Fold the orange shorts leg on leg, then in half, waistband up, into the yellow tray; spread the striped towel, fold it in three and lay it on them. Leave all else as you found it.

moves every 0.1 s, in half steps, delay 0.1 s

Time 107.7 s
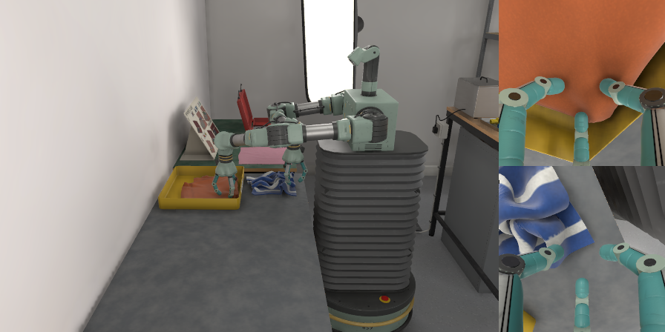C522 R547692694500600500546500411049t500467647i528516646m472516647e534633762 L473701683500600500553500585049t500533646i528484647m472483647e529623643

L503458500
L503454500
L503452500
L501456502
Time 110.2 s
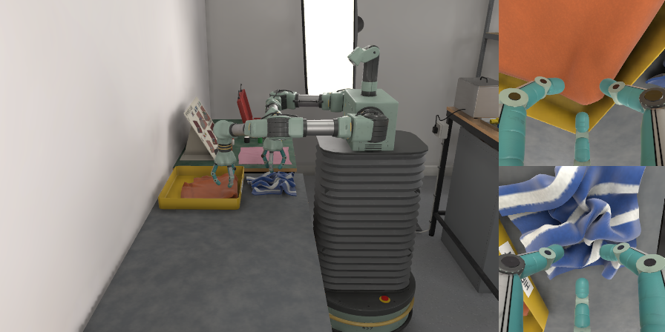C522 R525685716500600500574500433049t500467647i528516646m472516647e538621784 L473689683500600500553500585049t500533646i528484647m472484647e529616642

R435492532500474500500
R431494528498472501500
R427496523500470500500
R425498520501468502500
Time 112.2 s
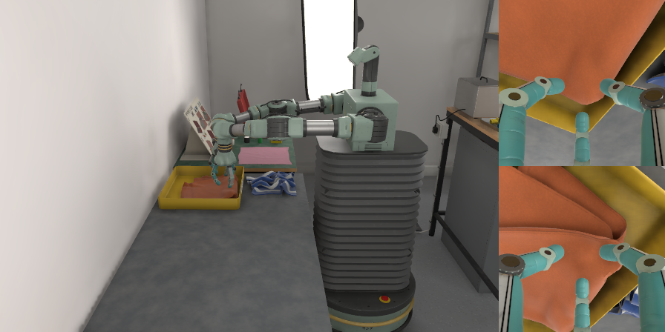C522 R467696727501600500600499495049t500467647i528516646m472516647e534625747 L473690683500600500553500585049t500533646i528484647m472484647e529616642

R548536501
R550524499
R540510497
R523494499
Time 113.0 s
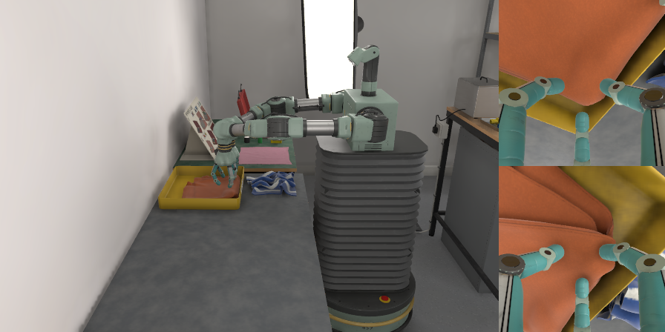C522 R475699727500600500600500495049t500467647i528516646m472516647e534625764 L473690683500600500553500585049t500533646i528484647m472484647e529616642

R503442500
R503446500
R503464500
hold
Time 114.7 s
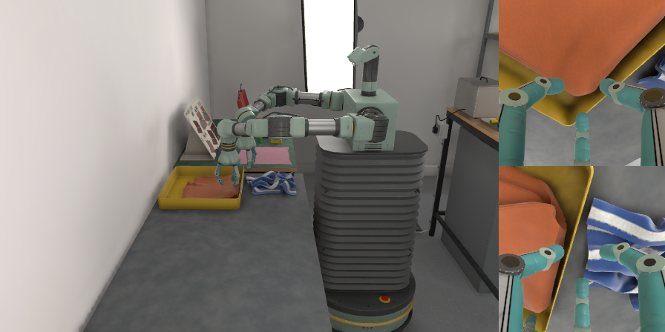C522 R496686725499600500596501472049t500467647i528516646m472516647e537615782 L478688681500600500536500593049t500533646i528484647m472484647e530613635

R583494492500528500500 L529494496500476500500
R584494491500530500500 L531494497500476500500
R584494491500530500500 L533496498498476501500
R585498485500532500500 L537496500500474500500
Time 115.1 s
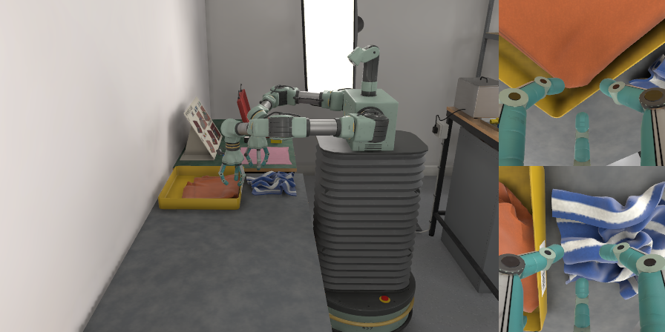C522 R510686724499600500590501456049t500467647i528516646m472516647e539616787 L482687680500600500523500597049t500533646i528484647m472484647e530612631

R582498479499532498500 L539498503500472500500
R582500466500534497500 L543498510500470500500
R581502453500532497500 L547500518500470500500
R581504441500532500500 L551502525500470500500
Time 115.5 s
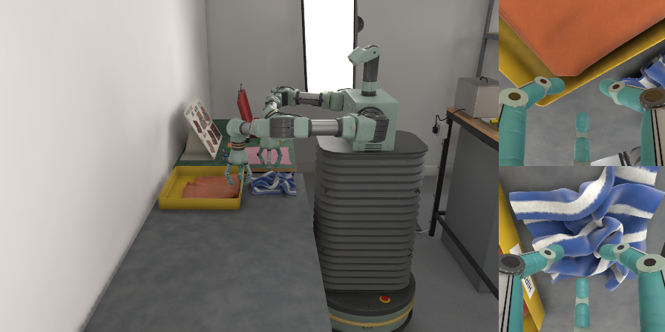C522 R524686721499600500580500440049t500467647i528516646m472516647e540618789 L488687681500600500507500600049t500533646i528484647m472484647e531611627

R579504432500532500500 L552502529500472500500
R572506430500532500500 L550504533500472500500
R563506429500530500500 L549504535500474500500e496518511
R553508436500530500500 L544504533500474500500
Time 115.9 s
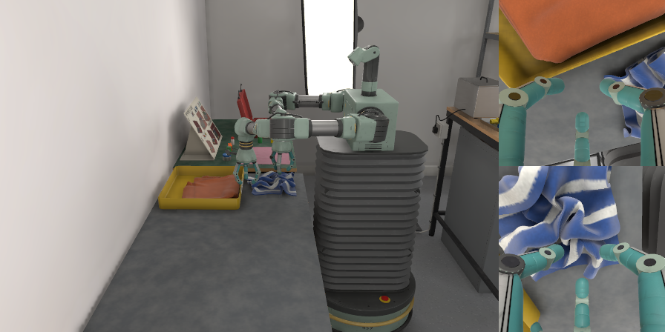C522 R537687710499600500567500426049t500467647i528516646m472516647e537622780 L496688686500600500490500599049t500533646i528484647m472484647e531612626

R545510442500528500500 L537504531500476500500
R535510451499524498500 L529506528500478500500
R527512461500520500500 L524510524500482500500
R518518469500516500500 L518516521500486500500
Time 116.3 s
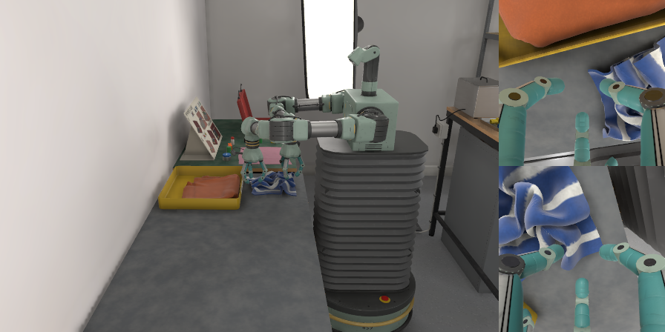C522 R545689700500600500554500416049t500467647i528516646m472516647e534627769 L503689691500600500475500597049t500533646i528484647m472484647e531614628

R513526475500510500500 L516522518500490500500
R510530481500508500500 L513528515
R507530486 L510530512500496500500
R505520490 L507522508
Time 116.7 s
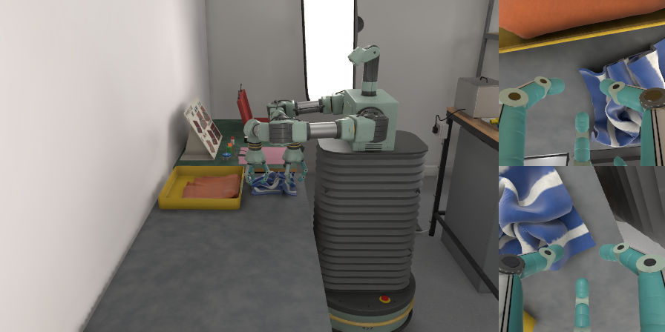C522 R547693695500600500547500412049t500467647i528516646m472516647e534631763 L505693694500600500468500595049t500533646i528484647m472484647e530617631

hold
hold
hold
R503506500 L503504500
R503514500 L503512500500504500500
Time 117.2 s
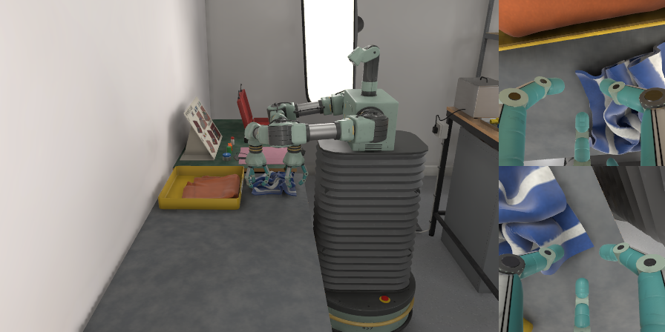C522 R548695694500600501546500411049t500467647i528516646m472516647e534633762 L506696695500600500468500595049t500533646i528484647m472484647e530619631

R503522500 L504522499500506500500
R502526499498502501500 L504526499500508500500
R502530499 L505530496500508500500
R503534500 L503532497500508500500
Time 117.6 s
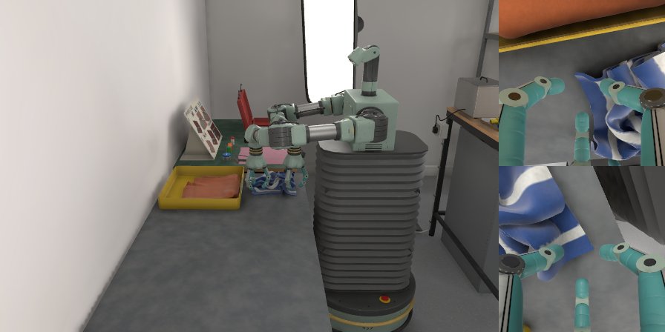C522 R548699694500600500546500411049t500467647i528516646m472516647e535635762 L506699695500600500470500595049t500533646i528484647m472484647e530621632

R504534499 L503532497500510500500
R504532499 L504530499500510500500
R504526499 L504526499501508502500
R502522499 L504522499501506502500
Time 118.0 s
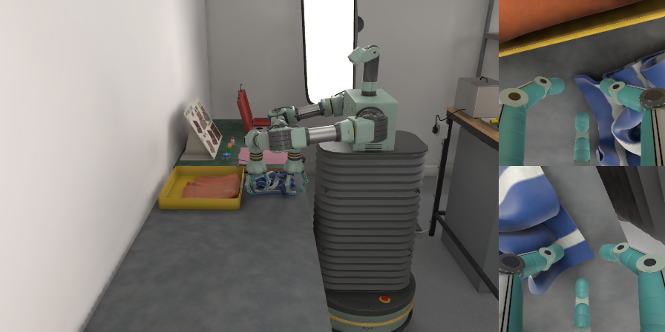C522 R548705693500600500546500411049t500467647i528516646m472516647e536640762 L506705694500600500475500597049t500533646i528484647m472484647e530625632

R502512499 L503516497
L502506499500502500500
hold
Lt500500501
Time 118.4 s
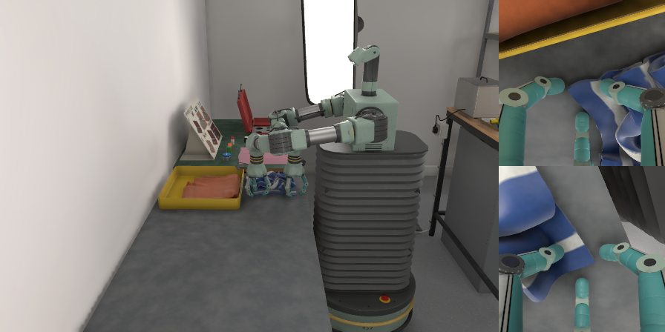C522 R548708693499600500546500411049t500467647i528516646m472516647e536642761 L506708694500600501478499598049t500532646i528484647m472484647e530627631

R501500502499500498500
hold
hold
Rt500505500i496498500m504497500 Lt500495500i495502500m505502500
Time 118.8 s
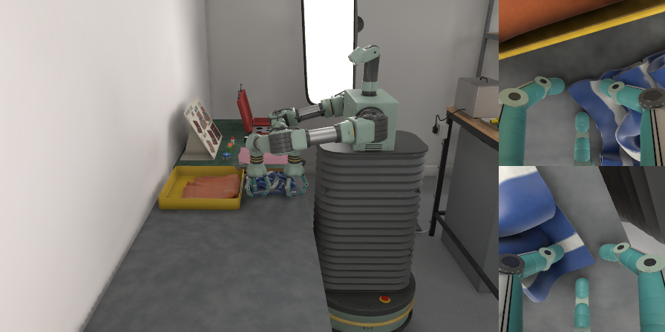C522 R548708693500600500546500411049t500467646i528516646m472516647e536642762 L506708694500600501478499598049t500532647i528484647m472484647e530627631

hold
Rt500505500i496498500m504497500 Lt500495500i495502500
Rt500505500i496498500m504497500 Lt500495500i495503500m504502500
Rt500505500i496498500m504498500 Lt500495500i495503500m504503500
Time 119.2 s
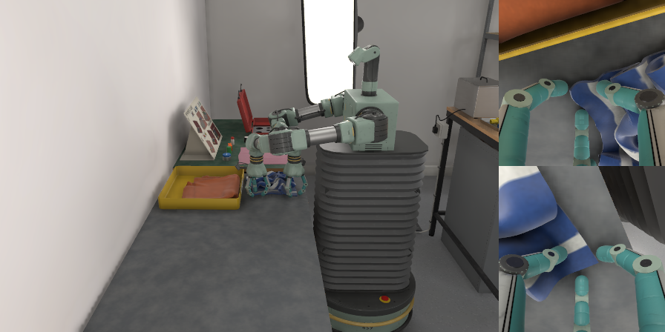C522 R548708693500600500546500411039t500472646i524514646m476514647e536642762 L506708695500600501478499598039t500528647i523486647m476486647e530627631

Rt500505500i496498500m505498500 Lt500495500i495503500m504503500
Rt500504500i496498500m505498500 Lt500495500i495503500m504503500
Rt500504500i496498500m505497500 Lt500495500i495503500m505502500
Rt500504500i496498500m504497500 Lt500495500i495503500m505502500
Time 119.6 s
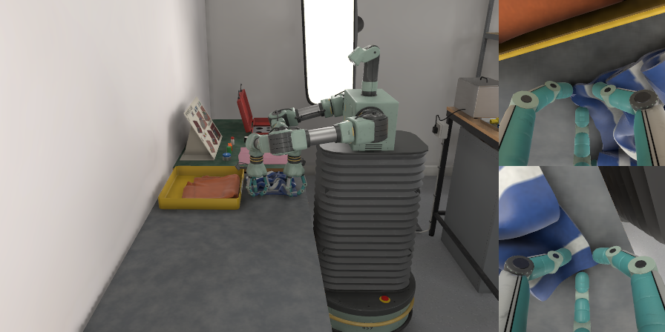C522 R548708693500600500546500411028t500478646i520511646m482511647e536642762 L506708695500600501478499598027t500522647i517490647m481489647e530627631

Rt500504500i496498500m505497500 Lt500495500i495503500m505502500
Rt500504500i496498500m505497500 Lt500495500i495503499m505503500
Rt500504500i496497500m505497500 Lt500495500i494503499m505503500
Rt500504500i496497500m505497499 Lt500495500i495503499m505503499
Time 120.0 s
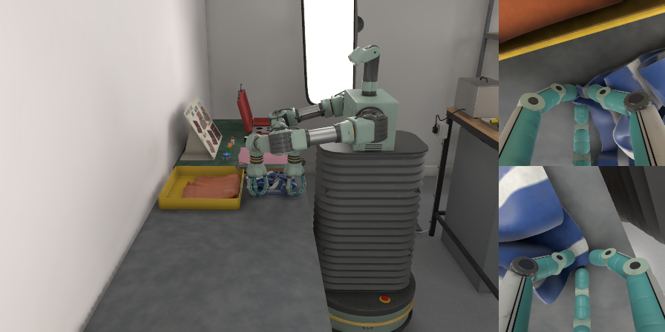C522 R548708693500600500546500411018t500482646i515509647m487508647e536642762 L506708695500600501478499598015t500516646i512493647m486492647e530627631

Rt500504500i496497500m505497499 Lt500495500i495503499m505503499
Rt500504501i495497500m505497500 Lt500501500i495503499m505503499
Rt500505500i495497499m505497500 Li494504499m505504499
Rt500505500i494497499m505497500 Lt500501500m506504499
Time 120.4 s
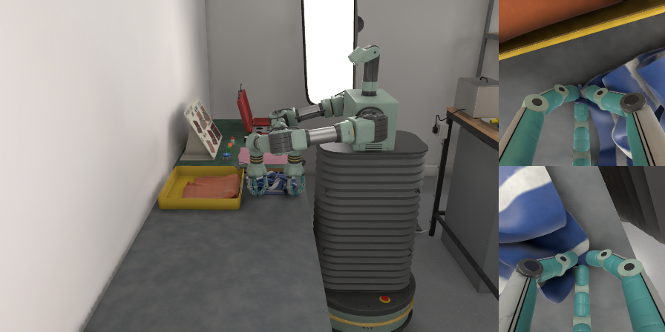C522 R548708693500600500546500411010t500486647i512507648m491505648e536642762 L506708694500600501478499598011t500514647i510494648m489493648e530627631

Rt500500499i493497499m507496499 Li497501499m503502499
Ri493496499m507496499 Lt500490496i486507492m514507492
Ri492496498m504498498 L503502500t500481490i475513482m524513482
Rt500506498i491495494m510496494 Lt500476486i469517474m531517475
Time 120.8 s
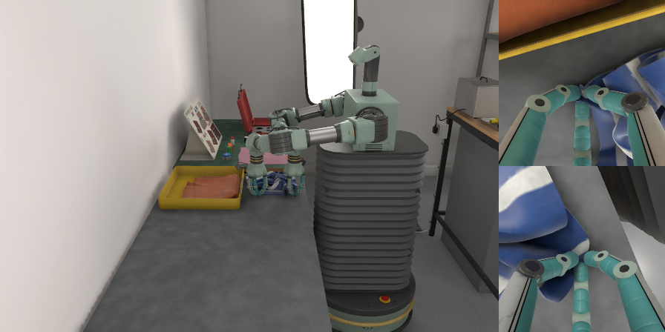C522 R548708693500600499546500411006t500486647i510505649m493502649e536642762 L506708694500600501478499598008t500514646i509496648m490495647e530627631

Rt500515493i481489486m520490485
Rt500522488i473484477m527485477
Rt500521487i473484477m528485476
hold
Rm527486477
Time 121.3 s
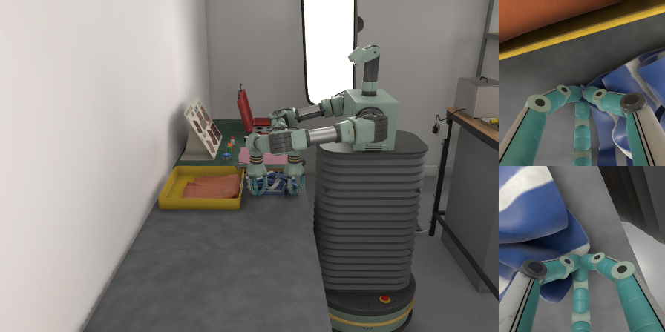C522 R548708693500600499546500411000t500491645i506502645m497500646e536642762 L506708694500600501478499598005t500512646i508496647m491496647e530627631

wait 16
R503486500t500516490i478489482m523488480
R503474500t500499497i496499494m504499493
R502462499t500483501i518512501m480513501
R500460500t500477502i521513502m473517502
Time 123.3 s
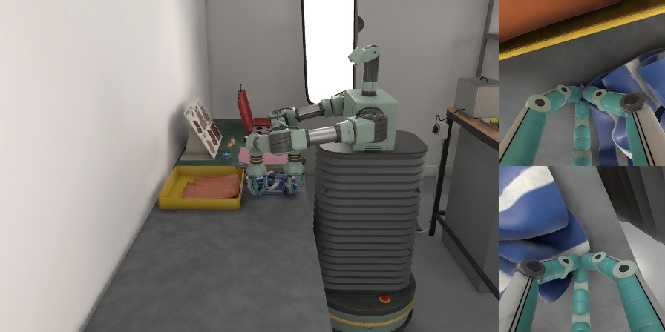C522 R548706693500600499546499411000t500489644i507503644m495501644e536641762 L506708694500600501478499598005t500512646i508496647m491496647e530627631

R500470500t500476503i523514503m475516503
R503482500t500486501
Rm494504500
hold
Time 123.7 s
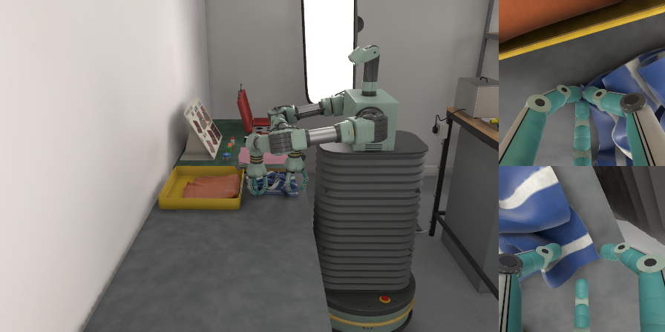C522 R548701693500600499546499411054t500464647i530517647m470517647e535638762 L506708694500600501478499598005t500512646i508496647m491496647e530627631

R501498502
hold
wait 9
R500498500500492500500t500502499i497498499m503498499
R500496500500486500500t500509498i489493497m512493497
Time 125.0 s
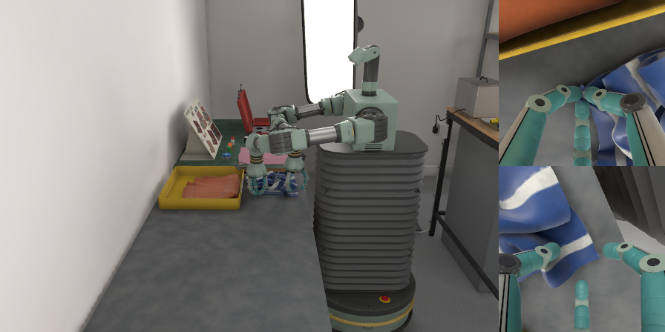C522 R548701693500600499546499411057t500463647i532518647m468518647e535638762 L506708694500600501478499598005t500512646i508496647m491496647e530627631

R500496500500478500500t500503499i496498499m504498499
R500494500500474500500t500509498i489494496m511494496
R500496500500470500500t500498501i504503501m495503501
R500496500500468500500i505503502
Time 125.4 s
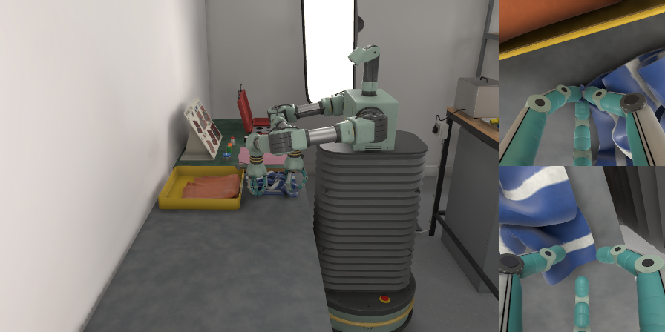C522 R548701693500600499557499418037t500471645i522513644m478513644e535636762 L506708694500600501478499598005t500512646i508496647m491496647e530627631

R500496500500466500500
R500496503501464502500
R500496503500462500500
R500496500500460500500
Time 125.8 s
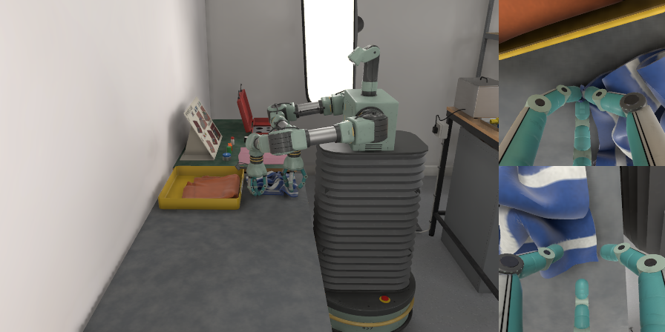C522 R548700693500600500572500431050t500467646i529517647m471517646e535634761 L506708694500600501478499598005t500512646i508496647m491496647e530627631

R500496500500458500500
R498496501500456500500
R498496501500454500500
R498496501500454500500
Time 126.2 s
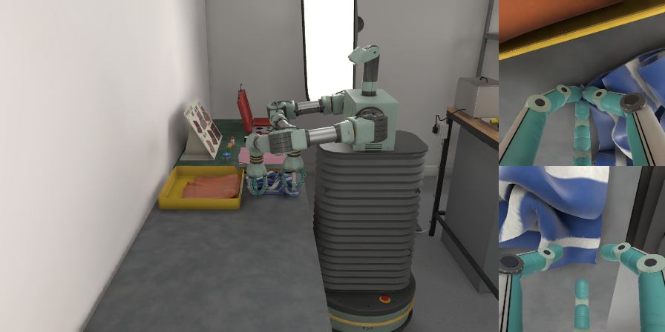C522 R547700693500600500587500451051t500467646i529517647m471517646e534631761 L506708694500600501478499598005t500512646i508496647m491496647e530627631

R498496501500454500500
R498498501500454500500
R500498500500454500500
R500498500500454500500
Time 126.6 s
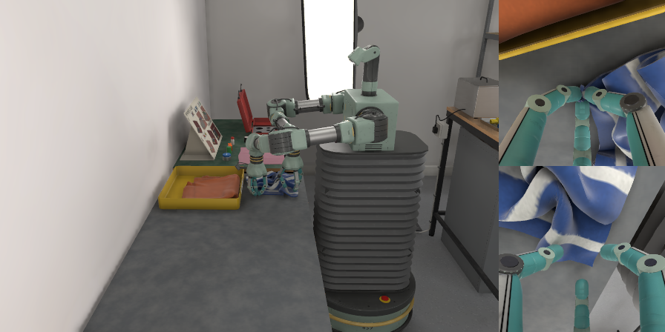C522 R547700693501600500597499477051t500467646i529517647m471517646e534627761 L506708694500600501478499598005t500512646i508496647m491496647e530627631

R500498500498456501500
R500498500500460500500
R500504500500468500500
R498510501501476502500
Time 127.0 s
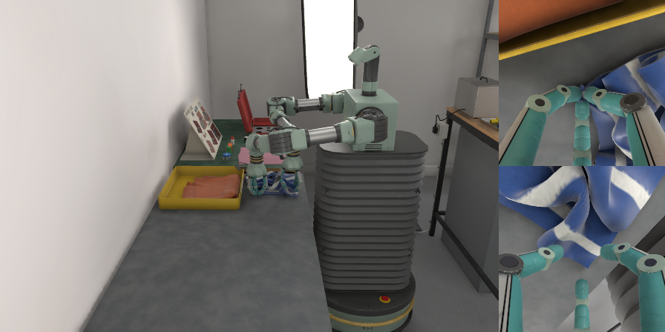C522 R547700693500600500600500502051t500467646i529517647m471517646e533625760 L506708694500600501478499598005t500512646i508496647m491496647e530627631

R498518501500482500500
R500522500500484500500
R500524500500484500500
R500526500498486501500
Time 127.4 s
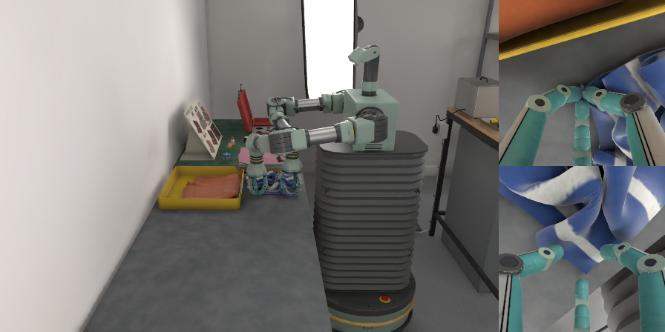C522 R546703693500600500599500513051t500467646i529517647m471517646e533625759 L506708694500600501478499598005t500512646i508496647m491496647e530627631

R501524502498488501500
R501520502500490500500
R501512502
hold
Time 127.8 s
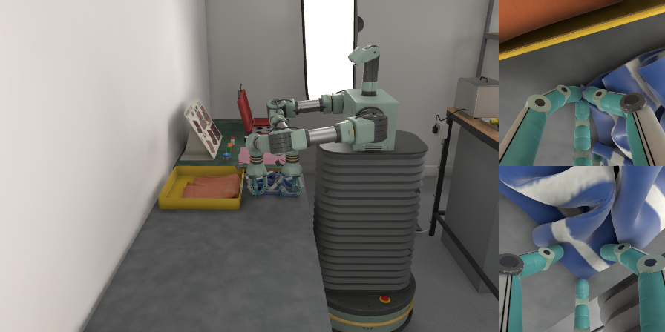C522 R546707693500600500598500521051t500467646i529517647m471517646e534628759 L506708694500600501478499598005t500512646i508496647m491496647e530627631

hold
Rt500499501m500500501
hold
Rt500503500i497497500m503498500
Rt500505500i496497500m505497500
hold
Rt500504500i496497500m504498500
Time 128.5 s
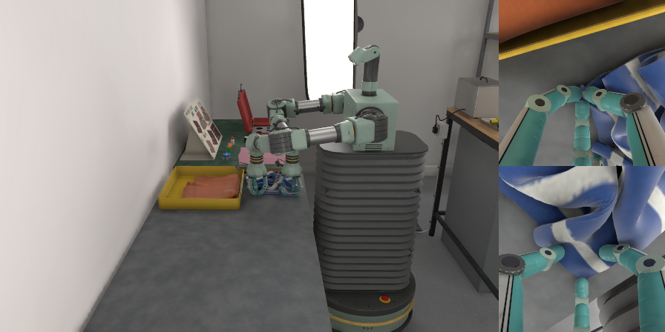C522 R546708693500600500598500521046t500469646i527516646m473516647e534628759 L506708694500600501478499598005t500512646i508496647m491496647e530627631

Rt500504500i496498500m504498500
Rt500504500i496498500m504498500
R503502500t500504500i496498500m504498500
Rt500504500i496498500m504497500
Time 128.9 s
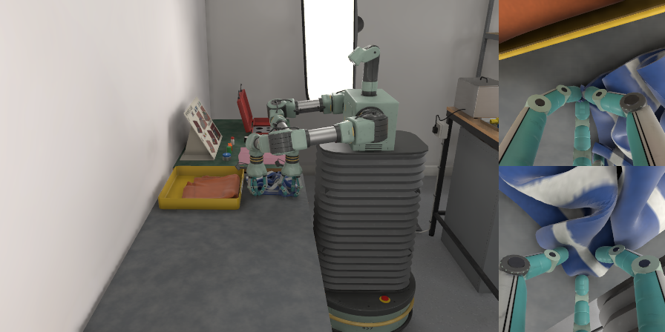C522 R546708693500600500598500521036t500474646i523513646m478513647e534628759 L506708694500600501478499598005t500512646i508496647m491496647e530627631

R503502500500500500500t500504500i496498500m504497500
Rt500504500i496498500m504498500
Rt500504500i496498500m504498500
Rt500504500i496498500m504498500
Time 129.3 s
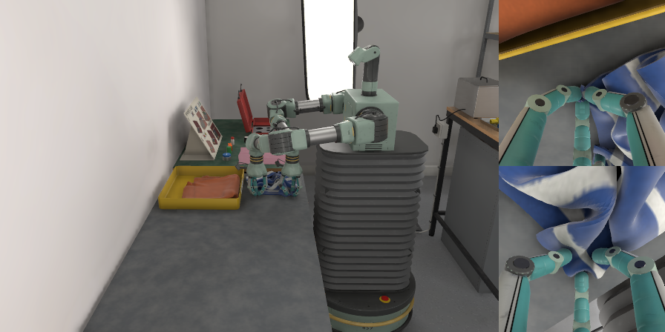C522 R546708693500600500598500522027t500478646i519511646m482510647e534628759 L506708694500600501478499598005t500512646i508496647m491496647e530627631

Rt500504500i496498500m504498500
Rt500504500i496498500m504498500
Rt500504500i496498500m504498500
Rt500504500i496498500m504498500
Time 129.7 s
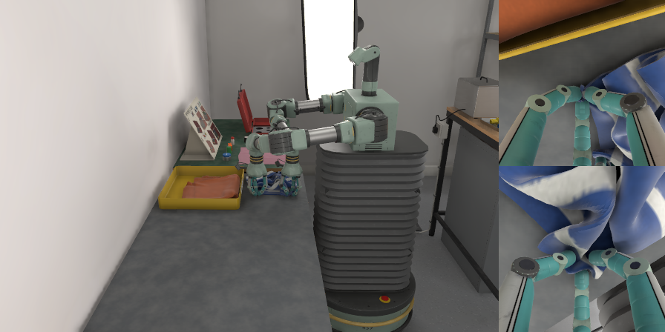C522 R546708693500600500598500522017t500483646i515509646m486508647e534628759 L506708694500600501478499598005t500512646i508496647m491496647e530627631

Rt500504500i496498500m505497500
Rt500504500i496497500m505497500
Rt500505500i496497500m505497499
Rt500505500i495497500m502499499
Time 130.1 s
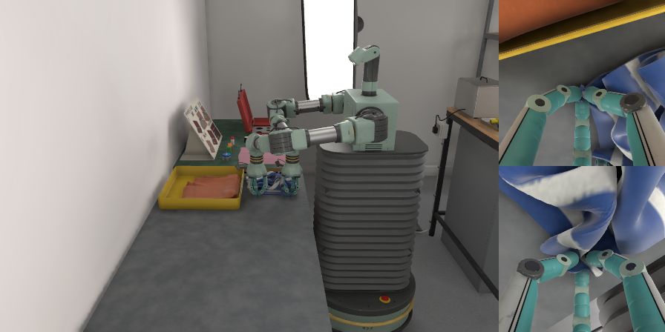C522 R546708693500600500598500522011t500487647i513507647m489506648e534628759 L506708694500600501478499598005t500512646i508496647m491496647e530627631

Rt500506499i494497499
Rt500510495i488493493m514492492
Rt500518489i477487484m525485483
Rt500524484i470483476m532481475
Ri471484477
hold
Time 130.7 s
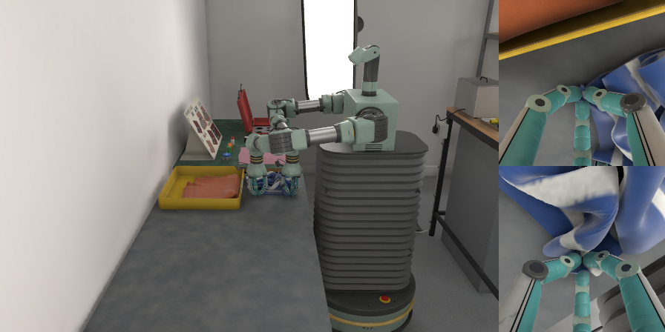C522 R546708693500600500598500522004t500491647i509505646m491506647e534628759 L506708694500600501478499598005t500512646i508496647m491496647e530627631

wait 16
R501492502 L503490500
R501480502 L503478500
R501466502 L502464499
R503454500 L502454499m529516477
R504448499 L502446499
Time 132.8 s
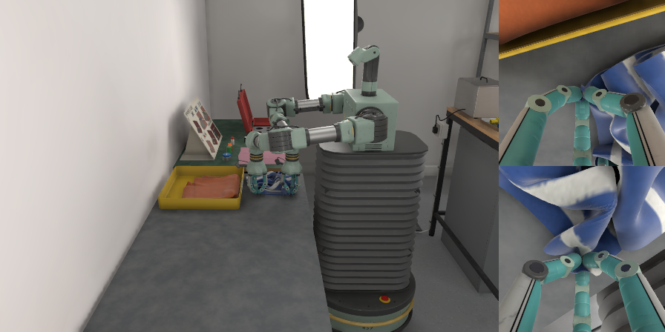C522 R546704693500600500598500522004t500491647i509505646m491506647e533626759 L506704694500600501478500598005t500512645i508496647m491496647e530625631

R506442498 L502442499497500500500
R504440499 L500440497
R504438499 L499438496499498498500
R507438499500496500500 L495436494500496500500
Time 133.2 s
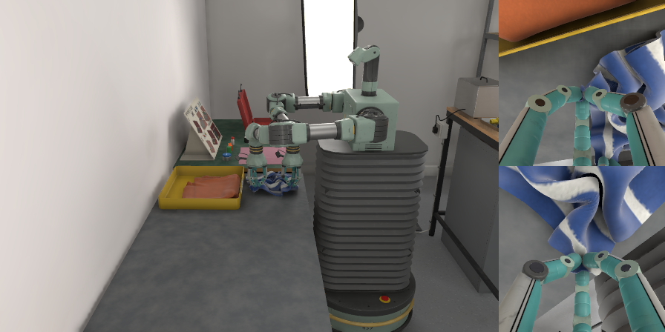C522 R546695693500600500598500521004t500491647i509505646m491506647e533620759 L506695694500600500478501598004t500512645i508496647m491496647e530619630

R507436496500494500500 L491436492500494500500
R507438496502492499500 L485438489500492500500
R509442498502492499500 L484442487500492500500
R509448498500492500500 L481446487500492500500
